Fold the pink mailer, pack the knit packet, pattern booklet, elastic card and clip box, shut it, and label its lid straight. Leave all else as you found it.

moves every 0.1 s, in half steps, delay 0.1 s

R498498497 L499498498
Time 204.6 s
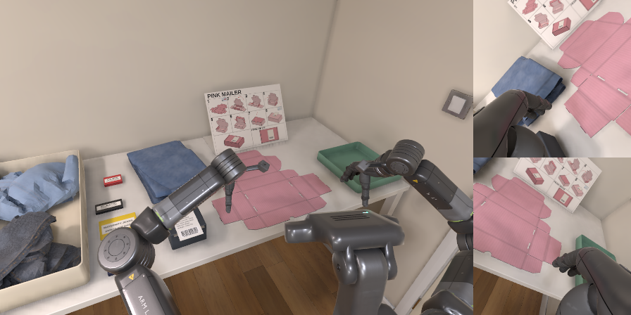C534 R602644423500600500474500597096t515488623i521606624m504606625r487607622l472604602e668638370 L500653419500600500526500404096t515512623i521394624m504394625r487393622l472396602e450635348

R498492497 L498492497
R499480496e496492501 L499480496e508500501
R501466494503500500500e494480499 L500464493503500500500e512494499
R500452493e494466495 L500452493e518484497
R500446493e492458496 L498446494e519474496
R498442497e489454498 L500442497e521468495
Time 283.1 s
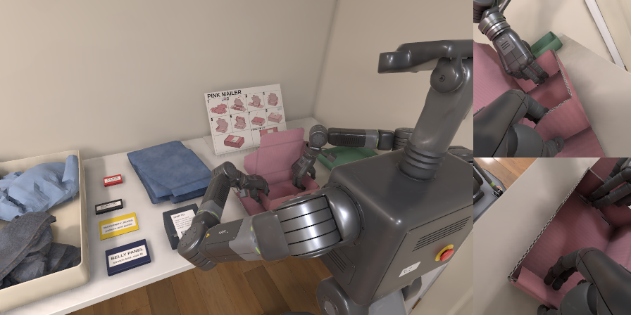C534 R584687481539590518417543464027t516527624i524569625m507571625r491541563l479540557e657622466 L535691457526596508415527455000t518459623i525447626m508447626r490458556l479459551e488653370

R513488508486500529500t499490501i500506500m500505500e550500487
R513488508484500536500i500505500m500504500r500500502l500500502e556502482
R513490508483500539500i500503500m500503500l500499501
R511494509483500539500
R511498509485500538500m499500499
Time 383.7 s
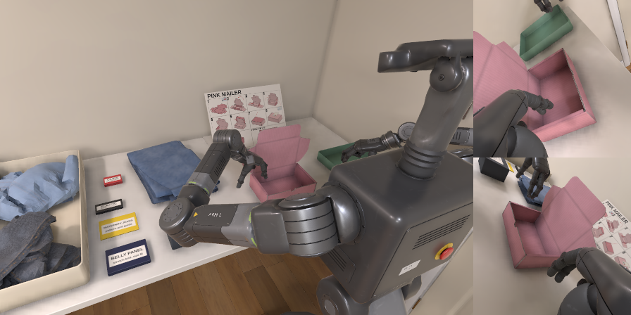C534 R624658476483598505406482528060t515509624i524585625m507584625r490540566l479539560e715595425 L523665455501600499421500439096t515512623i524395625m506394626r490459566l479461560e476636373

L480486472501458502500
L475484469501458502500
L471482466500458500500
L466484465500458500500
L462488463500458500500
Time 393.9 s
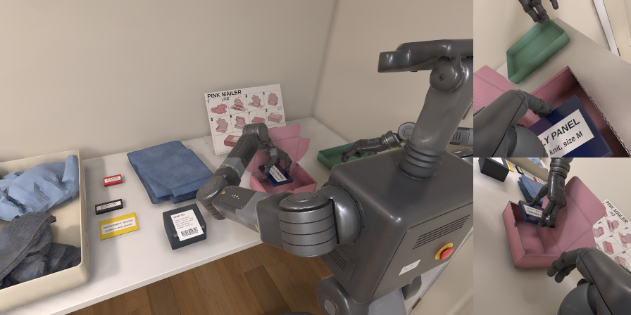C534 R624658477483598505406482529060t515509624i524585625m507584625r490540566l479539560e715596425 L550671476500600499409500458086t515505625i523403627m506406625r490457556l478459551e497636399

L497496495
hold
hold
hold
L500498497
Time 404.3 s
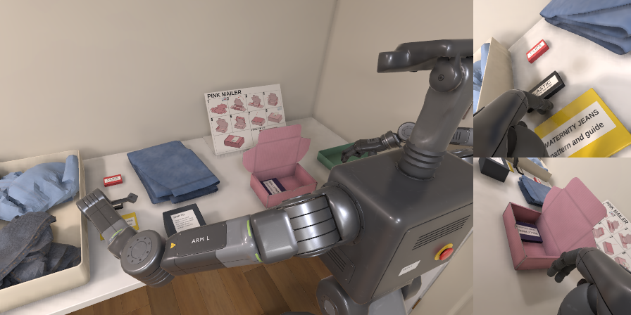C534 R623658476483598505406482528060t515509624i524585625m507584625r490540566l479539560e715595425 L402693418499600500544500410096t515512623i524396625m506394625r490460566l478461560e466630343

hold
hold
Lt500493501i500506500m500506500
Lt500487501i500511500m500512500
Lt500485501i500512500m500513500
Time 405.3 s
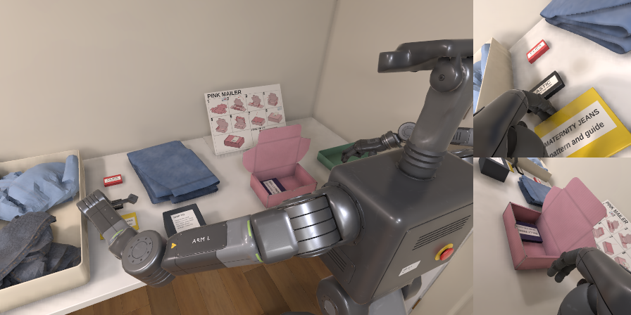C534 R624658476483598505406482528060t515509624i524585625m507584625r490540566l479539560e715595425 L402693419499600501544501410082t515503626i524405625m506405625r490460566l478461560e466631343

Lm500504500l500500497
Lr500499498
Lt502470496i499506501
Lm500516502
Lt502474496l501500501
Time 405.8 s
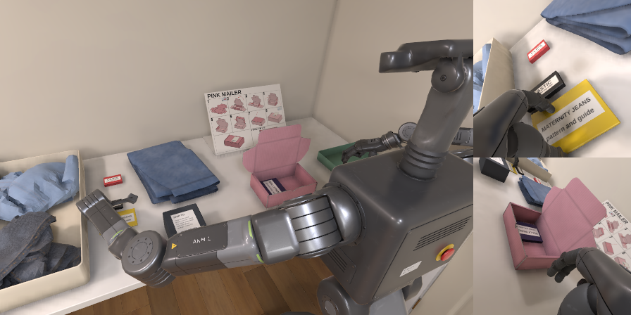C534 R624658476483598505406482528060t515509624i524585625m507584625r490540566l479539560e715595425 L402692418499600501544501410067t514478628i524404625m507388624r490459562l478461556e466631343

L502510499499502498500r500500501
L509510489499516498500
L517510476499530498500r500500501l500500501
L523510464497540500500r500500501
L527510459497544500500t501479496i500505501
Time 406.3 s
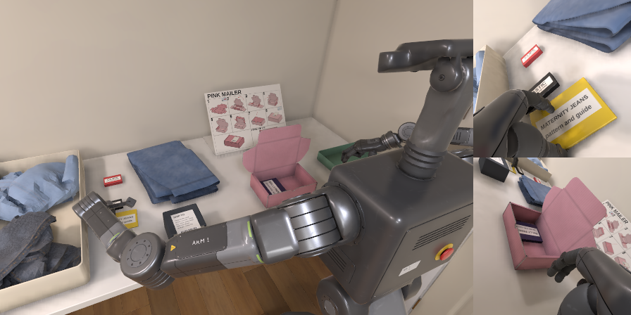C534 R624658476483598505406482528060t515509624i524585625m507584625r490540566l479539560e715595425 L404692416499600501533501405064t514472628i523404625m505384623r490459564l479461558e466631342

L529510458497546500500m501521503
L529510458497546500500
L529512458497544500500
L530512456497544500500
L530514456498544497500
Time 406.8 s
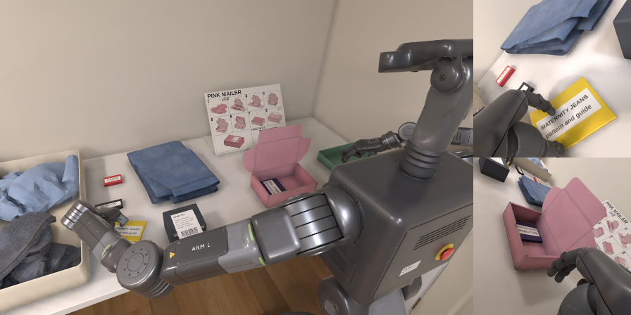C534 R624658476483598505406482528060t515509624i524585625m507584625r490540566l479539560e715595425 L410692407498600501497501400054t513465627i523408626m505384622r490459564l479461558e466630336

L532514458496544498500
L532514458496544498500
L533514457497544500500
L533514457497546500500
L535514456496546498500
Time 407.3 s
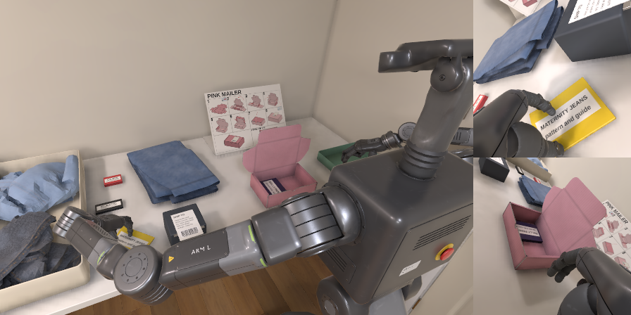C534 R624658476483598505406482528060t515509624i524585625m507584625r490540566l479539560e715595425 L417692398499600502463501407054t512465627i523408626m505384622r490459564l479461558e466630333

L535514456496544498500e497492490
L535512456496544498500r500500501
L536512457497544500500l500500501
L538512456497546500500
L536512455496546501500
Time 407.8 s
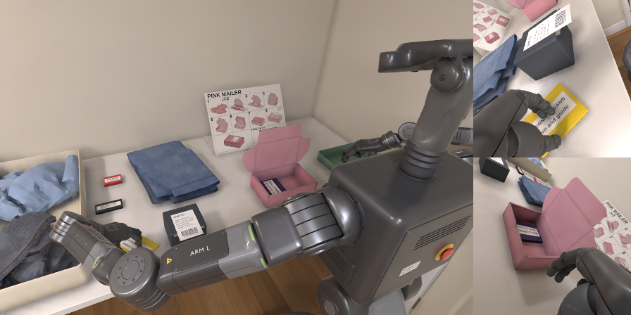C534 R624658476483598505406482528060t515509624i524585625m507584625r490540566l479539560e715595425 L425692389500600503433502426033t514453624i522407625m506403625r490459565l479461558e465628329

L538512453496546501500t500508502
L538512453494546502500t500502501i502501500
L536512455494542502500t500524502
L524512468494530502500t500533499
L512512482i502501500
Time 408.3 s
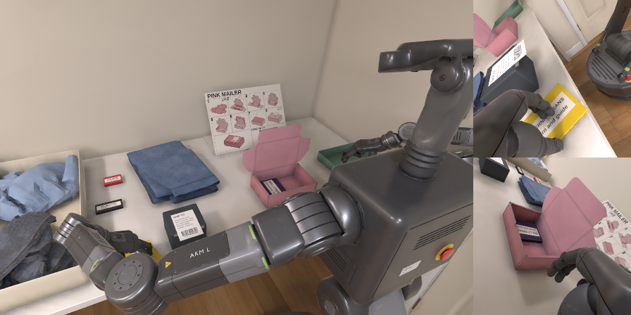C534 R624658476483598505406482528060t515509624i524585625m507584625r490540566l479539560e715595425 L433692380500600503412501453045t515465627i522407625m505404625r490459565l479461559e466626324

L504512492496506501500t500510498i501512500m501516501r500501501l500500501
L502512496t500507499i501513500m501518500
hold
Li500508500m501513500
Lt500508500i501502501m501501501
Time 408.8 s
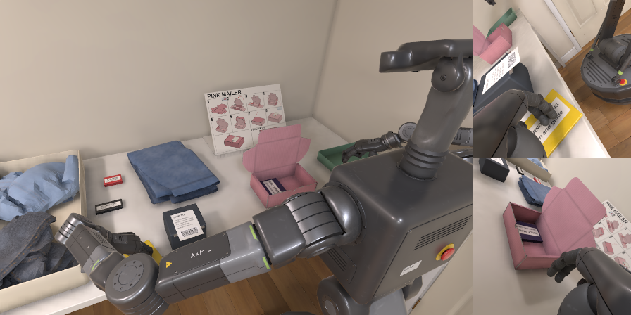C534 R624658476483598505406482528060t515509624i524585625m507584625r490540566l479539560e715595425 L435692379501600502410502456057t515489625i524415625m506419625r490460566l478461560e466626324

Lt500512500i501495501m501490501
Lt500516500i501488501m501480501
Lt500517498i500482499m501472500
Li500481497m500472498
Li500488497m500474498
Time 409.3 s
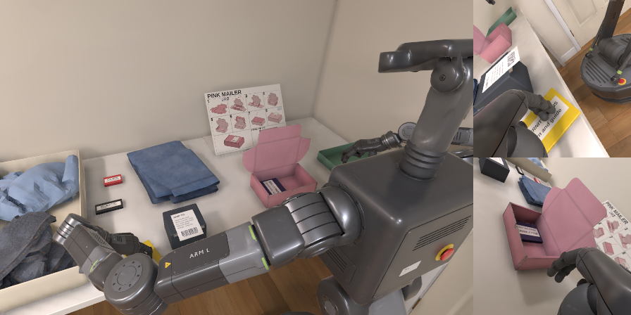C534 R624658476483598505406482528060t515509624i524585625m507584625r490540566l479539560e715595425 L433692378501600502410502456091t515508624i524400626m507405625r490460566l478461560e465625324

Li500496499m500480497
Lm500489498
Li500502501m500496500
Lm500500501
Li499503501m500503502
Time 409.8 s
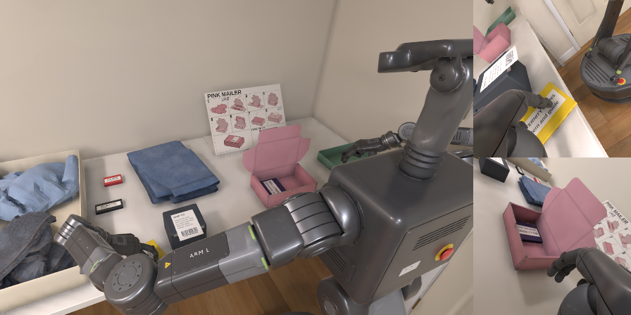C534 R624658476483598505406482528060t515509624i524585625m507584625r490540566l479539560e715595425 L434693378501600502410502456096t515512623i524392624m506382623r490460566l478461560e466626324

Lm500506502
Li499503501m500508502
Lm501509502
Li500502501m501511502
Lm501512502
Lm500513502
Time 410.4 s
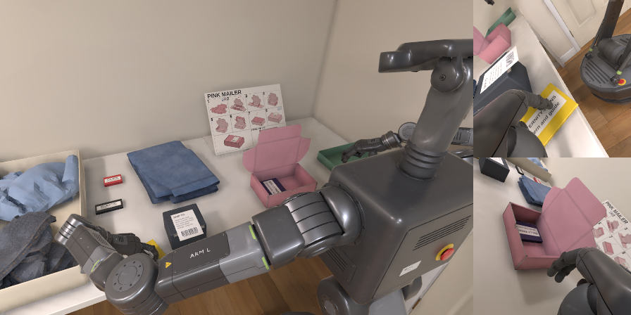C534 R624658476483598505406482528060t515509624i524585625m507584625r490540566l479539560e715595425 L434693379501600502410502457096t515512623i524395624m506385623r490460566l478461560e466626324

Lm500513503
Lm500514503
Lm500514503
Lm500514503
Li500499500m500514503
L496508498
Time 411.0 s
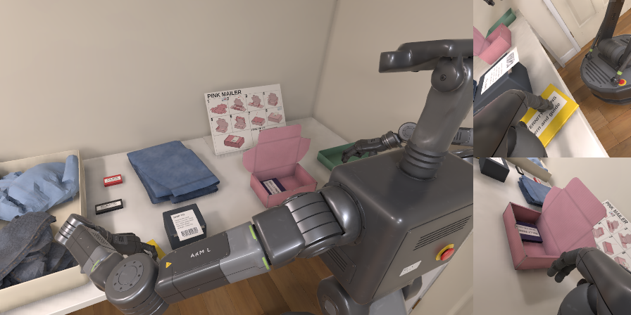C534 R624658476483598505406482528060t515509624i524585625m507584625r490540566l479539560e715595425 L435692379502600502410502457096t515512623i524396625m507391624r490460566l478461560e466626324

Lm499514503
hold
hold
Li500499500
hold
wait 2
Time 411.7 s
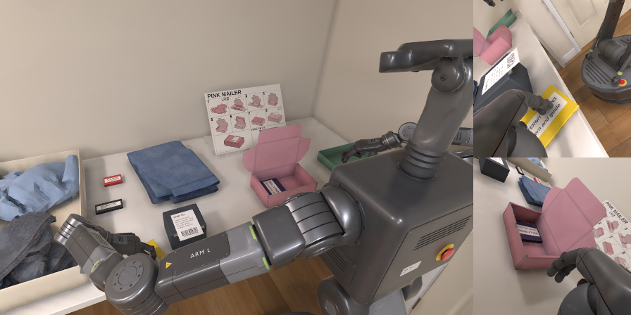C534 R624658476483598505406482528060t515509624i524585625m507584625r490540566l479539560e715595425 L435692379502600502410503457096t515512623i524395625m506395626r490460566l478461560e466626324

hold
Lm499509501
hold
Lm499508501
hold
Lm499507502
hold
Lm500506502
hold
Lm500506502
hold
Lm499505502
hold
hold
Lm499504501
hold
hold
hold
Lm499504501
hold
Lm499503501
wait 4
Lm500503502
hold
Lm500502502
hold
Lm499502501
hold
hold
hold
Lm499502501
hold
hold
hold
L510510473m500501501
L523508447495498503500
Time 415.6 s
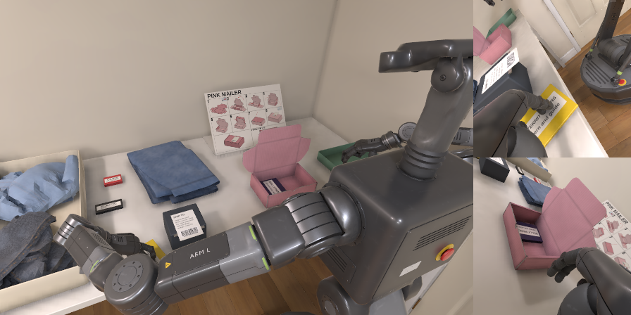C534 R624658476483598505406482528060t515509624i524585625m507584625r490540566l479539560e715595425 L434692378502600502410502457096t515512623i524395625m506394625r490460566l478461560e466626324

L533506425495498503500
L536506426495498503500
L526518450m503504501
L514528478
L505532494
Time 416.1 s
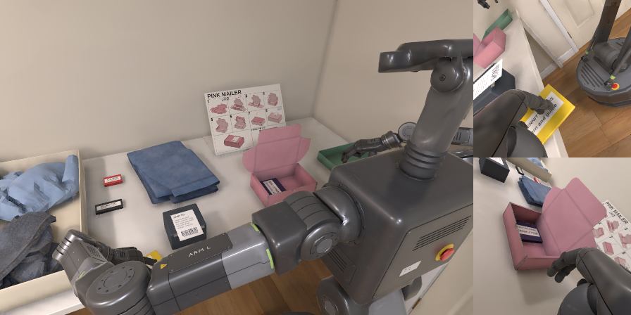C534 R624658476483598505406482528060t515509624i524585625m507584625r490540566l479539560e715595425 L440692365501600502411501454096t515512623i524395625m503392625r490460566l478461560e466612310

Lm504504502
Lm505504503
hold
Lm506504503
hold
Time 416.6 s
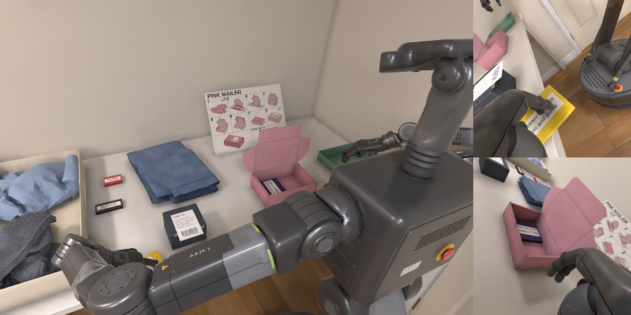C534 R624658476483598505406482528060t515509624i524585625m507584625r490540566l479539560e715595425 L440693366503600504411504454096t515512623i524395625m504393624r490460566l478461560e466614311

Lm506505504
Lm506505504
Lm506505504
L505524489m506505503
L505514487
L507506485m507505503
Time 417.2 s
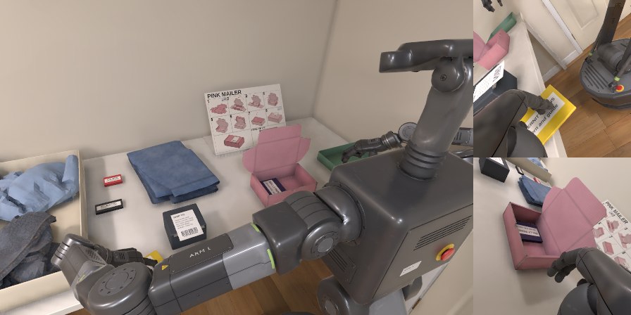C534 R624658476483598505406482528060t515509624i524585625m507584625r490540566l479539560e715595425 L440692366503600505412505454096t515512623i524395625m505393625r490460566l478461560e466614310

L507514485
L504528492
L500526497m502505501
Lm498498498
Lm497497497
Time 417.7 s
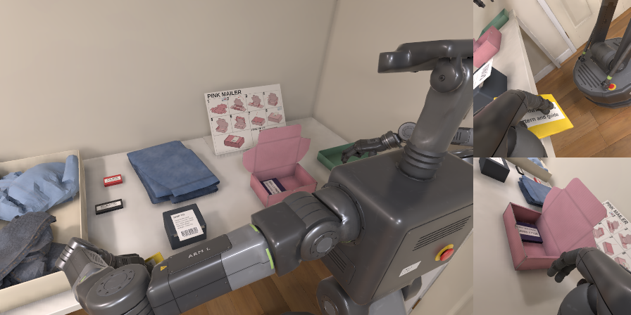C534 R623658476483598505406482528060t515509624i524585625m507584625r490540566l479539560e715595425 L441696363501600501411501455096t515512623i524396625m512397628r490460566l478461560e467613310

Lm496497498
Lm496497498l501501500
Lm496497499
Lm495498499
Lm495498500
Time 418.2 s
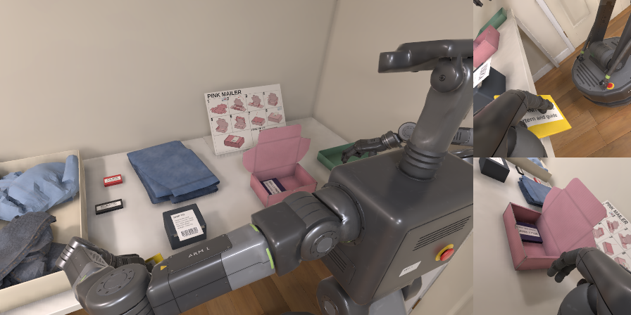C534 R624658476483598505406482528060t515509624i524585625m507584625r490540566l479539560e715595425 L441696363500600500410500455096t515512623i524395625m509394625r490460566l479461560e466613310

Lm495499500
Lt500498501i500501501m496501501r499499500
Lt500489502i500506501m499508501
Lt500483502i500511501m500513501
L499498506t500486501i500512500m500512500
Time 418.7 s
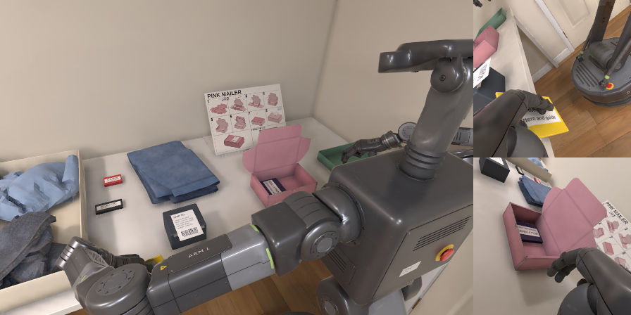C534 R624658476483598505406482528060t515509624i524585625m507584625r490540566l479539560e715595425 L441696363500600500410500456093t515506625i523400626m507396625r490460566l479462560e466613310

Li500510500m499512500l500499500
Lt500499500i500503500m499505500
Lt500499500i500502500m499505500
Lm499505500
hold
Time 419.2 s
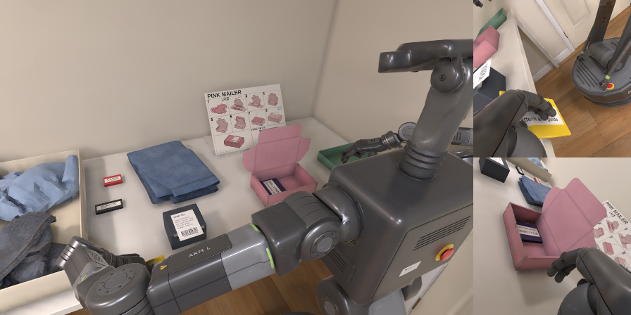C534 R624658476483598505406482528060t515509624i524585625m507584625r490540566l479539560e715595425 L441696363500600500410500456072t515495625i523411626m508407625r490459566l479461560e466613310

Lm499501500
Lt500494500i500503500m499503500r500500498l500500498
Lt501490500i500505500m499505500r500500497
Lt501490500i500505500m499506500l501500497
Lt500505500i500498500m499502500r500500502l500500501
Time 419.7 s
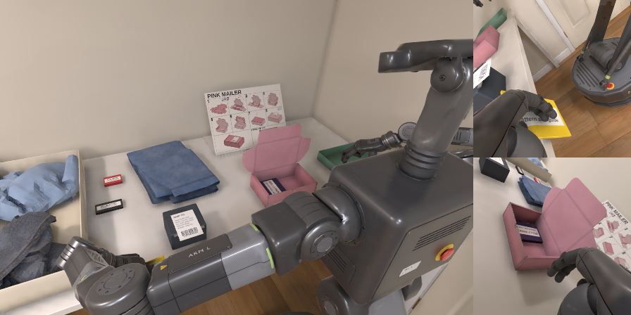C534 R624658476483598505406482528060t515509624i524585625m507584625r490540566l479539560e715595425 L441696363500600500410500456060t515488625i523415626m508411625r490459564l478461558e466613310

Lm498501500r500500502
Ll500500503
Lt500503499r500500501
Ll501501501
hold
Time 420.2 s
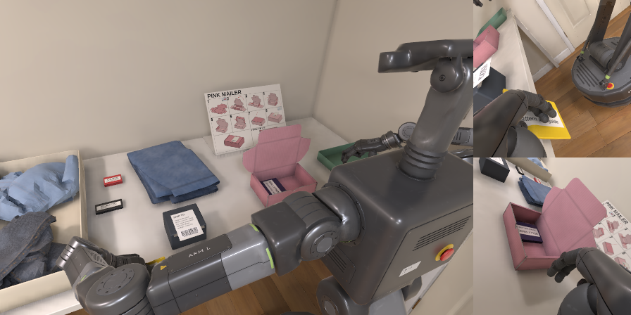C534 R624658476483598505406482528060t515509624i524585625m507584625r490540566l479539560e715595425 L441696363500600500410500456068t515495625i523412626m507412625r490460566l479461560e466613310

hold
Lm498500499
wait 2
Ll500499500
hold
Lm499501501r501500500
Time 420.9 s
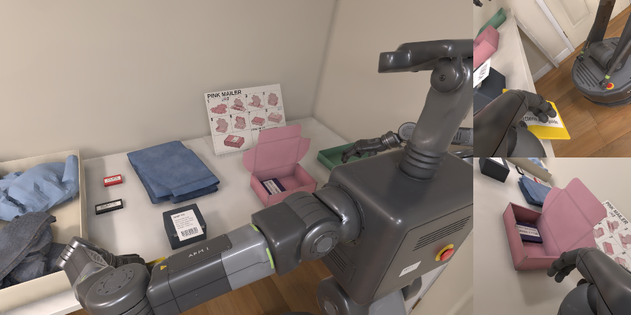C534 R624658476483598505406482528060t515509624i524585625m507584625r490540566l479539560e715595425 L441696363500600500410500456068t515495624i523412626m506411625r490460566l479461560e466613310

Ll501500499
hold
hold
Lr499500500
hold
